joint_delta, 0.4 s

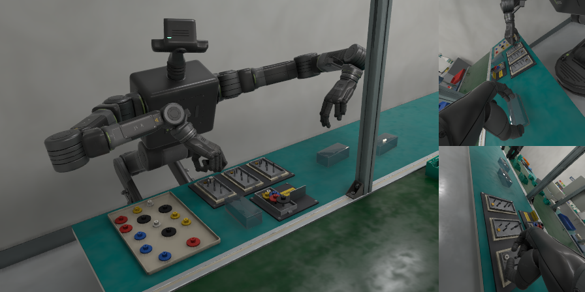R joints 113 47 -84 138 70 -69 47, 424 -65 38, 4 -3 -100, 68 73 0, 7, tips 18 31 106, 18 62 107, 6 43 74, -10 40 66, -21 40 60. L joints 127 73 -90 86 128 -91 -62, 502 380 121, 0 0 -100, -17 99 0, 59, tips 15 -10 125, 24 -84 125, 6 -84 125, -10 -40 66, -21 -39 60. Torso joints 90. Base. Camera 1400 -604 661, -78 46 -43, 54 84 -7

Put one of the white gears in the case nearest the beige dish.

R476485470516417481521501t500500500i500501500m500500500r500500500l500500500 L500500500500500500500501t500500500i500501500m500500500r500500500l500500500 B500500500
